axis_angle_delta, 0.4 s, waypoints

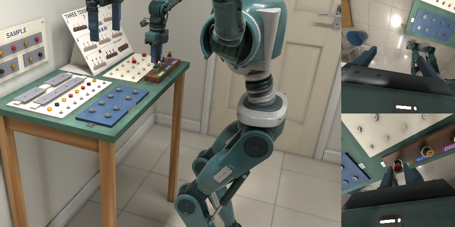R 396 -93 949, 0 0 -100, -22 -98 0, 28. L 333 464 1205, 0 0 -100, 0 -100 0, 110. Base. Camera -126 1332 1466, 26 -85 -45, -95 -32 5

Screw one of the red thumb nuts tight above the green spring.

right position: 0.0 0.0 0.0; rotation: 0.00 0.00 1.00 41.2; gripper: 1.3
left position: 0.0 0.0 0.0
base: 0.0 0.0 0.0
